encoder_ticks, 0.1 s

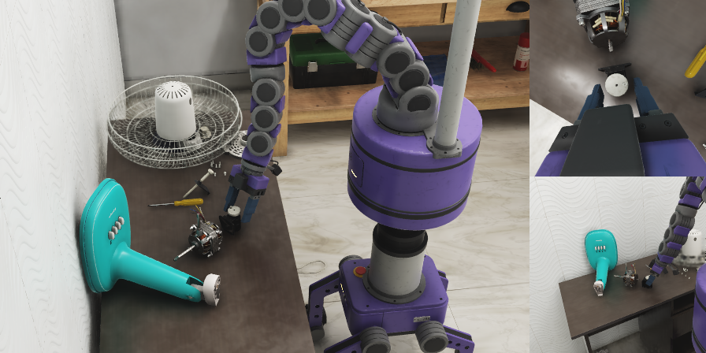R joints -3 19 20 33 -14 -7 -61, 493 66 48, 35 29 -89, 64 -77 0, 56. Torso joints 128. Base. Camera 625 1702 1500, -10 -77 -63, -99 12 0
2017,2262,2277,2418,1889,1965,1359,56,128,0,0,2048

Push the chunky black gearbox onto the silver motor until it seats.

2072,2280,2367,2430,1731,1945,1262,56,129,0,0,2048
